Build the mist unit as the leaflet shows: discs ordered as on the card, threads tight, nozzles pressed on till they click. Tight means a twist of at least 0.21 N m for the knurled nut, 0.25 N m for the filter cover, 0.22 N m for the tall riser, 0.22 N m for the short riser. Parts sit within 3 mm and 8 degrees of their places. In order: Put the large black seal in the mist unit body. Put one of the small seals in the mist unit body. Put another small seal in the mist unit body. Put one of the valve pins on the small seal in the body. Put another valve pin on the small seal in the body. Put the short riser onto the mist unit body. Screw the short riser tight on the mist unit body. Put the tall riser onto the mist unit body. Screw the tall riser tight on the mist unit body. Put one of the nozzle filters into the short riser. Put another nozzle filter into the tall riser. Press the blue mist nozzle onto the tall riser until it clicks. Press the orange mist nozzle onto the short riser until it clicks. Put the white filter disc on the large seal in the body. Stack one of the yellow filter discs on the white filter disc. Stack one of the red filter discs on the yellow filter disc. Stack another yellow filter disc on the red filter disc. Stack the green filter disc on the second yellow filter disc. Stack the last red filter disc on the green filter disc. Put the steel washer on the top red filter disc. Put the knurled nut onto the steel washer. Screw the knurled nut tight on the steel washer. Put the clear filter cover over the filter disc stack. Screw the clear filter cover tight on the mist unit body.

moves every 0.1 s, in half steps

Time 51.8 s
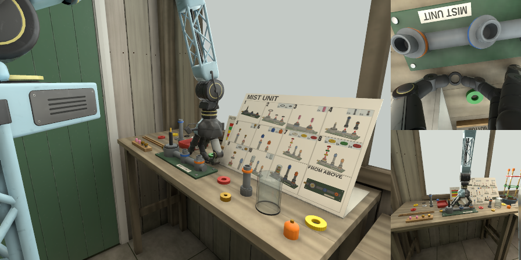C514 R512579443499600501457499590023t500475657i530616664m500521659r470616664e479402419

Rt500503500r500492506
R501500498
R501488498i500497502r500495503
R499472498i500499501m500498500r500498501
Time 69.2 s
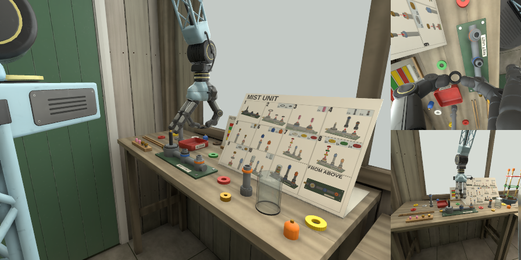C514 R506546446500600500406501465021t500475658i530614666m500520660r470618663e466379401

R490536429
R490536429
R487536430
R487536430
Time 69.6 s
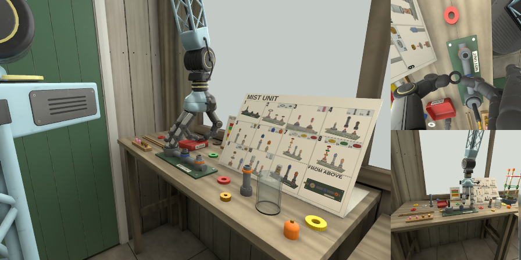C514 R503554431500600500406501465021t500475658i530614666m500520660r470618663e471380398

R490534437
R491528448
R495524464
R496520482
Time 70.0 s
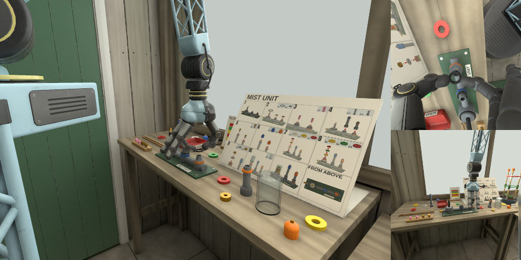C514 R502560421500600500406501465021t500475658i530614666m500520660r470618663e475382396

R499514496
hold
hold
R500500500
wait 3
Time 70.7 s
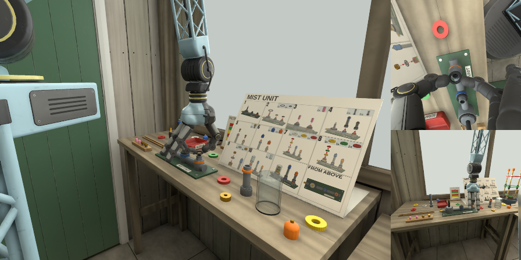C514 R502562421500600500406500465021t500475658i530614666m500520660r470618663e476383397

R501504498507500506500t500501500m500499500
R501508498513500512500t500499500m500499500
R505508497513502512500m500501500
R502506501
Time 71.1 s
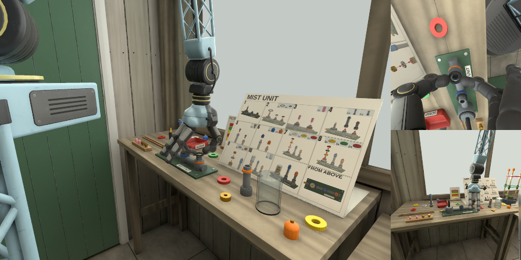C514 R502563421495600506406497466022t500475658i530614666m500520660r470618663e485385387

R498504501503500503500t500499500i500501499m500503500r500501499
R498504499i500502498
R501504498t500501500i500506496r500503497
R498504499t500501500i500507494r500505495
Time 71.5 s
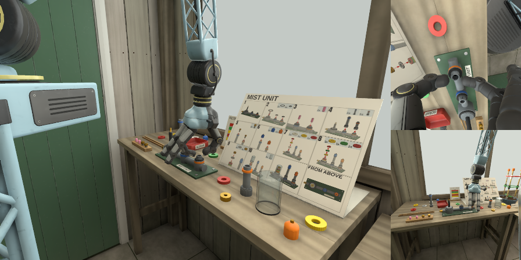C514 R502564421493599508406496465025t500474658i530616664m500522660r470617664e487386385

R498502501i500507494r500505496e505502495
R499500502i500505496e506502493
R501500502i500504497r500505496e506502493
R501500502r500505495e506504493
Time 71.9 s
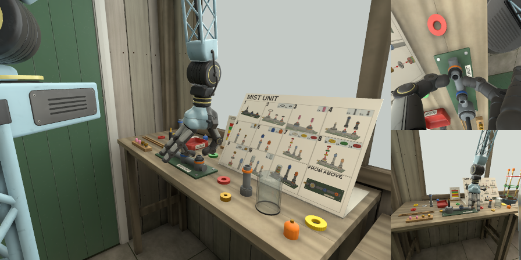C514 R502564421493599508406497465024t500475658i530624657m500523660r470621660e488387384

R502502499e506504493
R501502496r500503497e506504493
R499504498r500505496e507504496
R498508499e506506502
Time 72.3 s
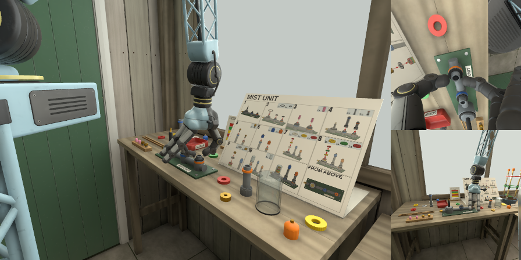C514 R502565421493599508406497465024t500475658i530625657m500523660r470621660e489387383

R499512502r500504496e506508508
R499512502r500501499e506508508
R500508500e505506505
Re501504502
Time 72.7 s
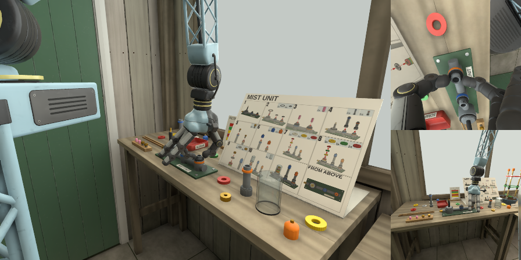C514 R502567421494599508406497465024t500475657i530625657m500523660r470625657e491389384

hold
hold
Rt500499502
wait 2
R500500500
Rt500498502
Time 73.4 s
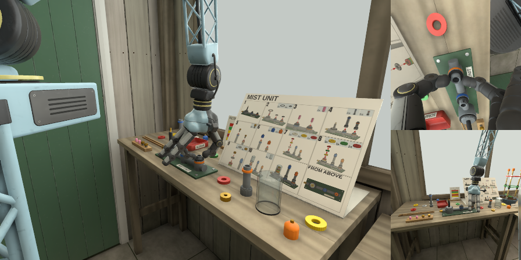C514 R502567421494600508406497465024t500475657i530625657m500523660r470625657e490389384

Rt500498502
hold
R500500500
Rt500498502
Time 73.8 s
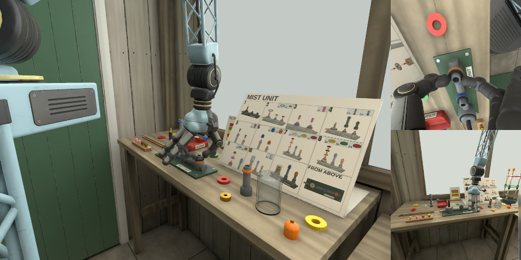C514 R502567421494599508406497465024t500475658i530625657m500523660r470625657e490388384

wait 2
Rt500497501m500501500
R500504500t500493501m500505500
R498506499t500491501
Rt500491502
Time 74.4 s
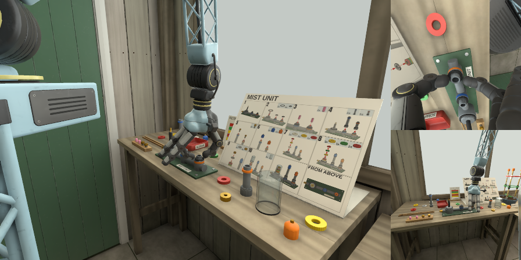C514 R502567421494599508406497465030t500473657i530625657m500526660r470625657e490389384

Rt500492502
Rt500498500
Rt500502499
Rt500503499
hold
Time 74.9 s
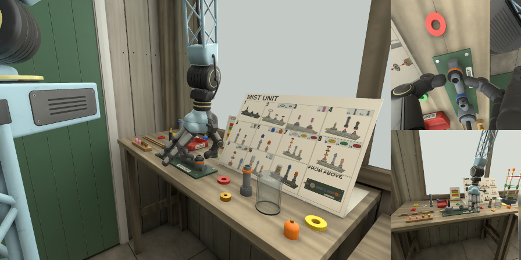C514 R502567421493599508406497465036t500469658i530625657m500528660r470625657e491389384

hold
Rt500501500
R500488500
R499474502
R483462518
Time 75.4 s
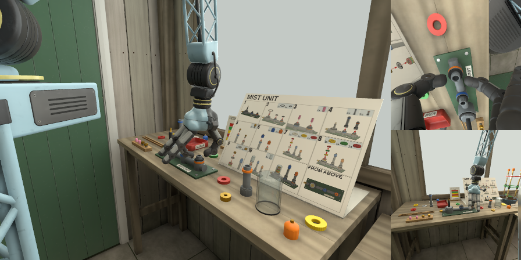C514 R502565421494599508406497465035t500469658i530625657m500528660r470625657e489387383

R460456541
R440450563498500499500
R428446576
R423444581497500497500
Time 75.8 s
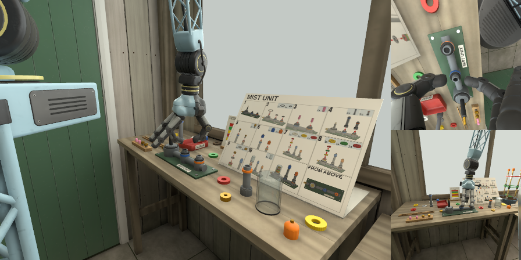C514 R490554434494600507406497466035t500469658i530625657m500528660r470625657e476379388

R422444583497498497500
R420450584496498499500
R420456584496500499500
R419468588
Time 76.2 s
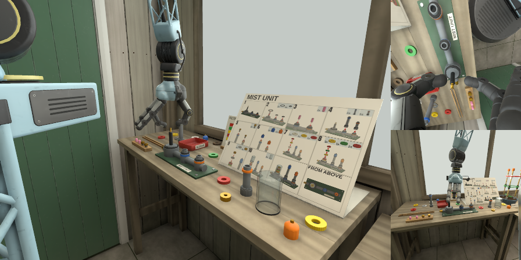C514 R473543452496600505406498466035t500469658i530625657m500528660r470625657e459372397

R417482588499498498500e453502545
R419498588497498497500e470516552
R419514586e475526564
R420530584498500499500e469534577
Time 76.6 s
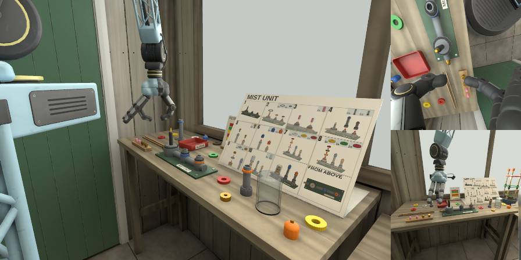C514 R455542471498600502406499465035t500469658i530625657m500528660r470625657e450375409

R422544583499500498500e463544587
R425556580499500498500
R429560574499500498500
R438554564
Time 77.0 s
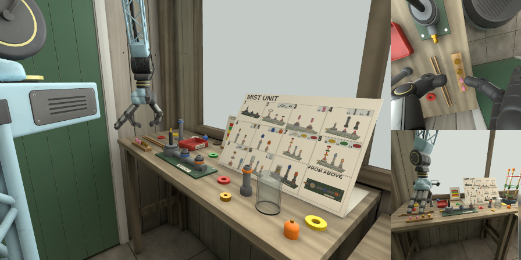C514 R439553488499600500406499465035t500470658i530625657m500528660r470625657e442386428

R446548556
R460540543
R469534533
R480528522
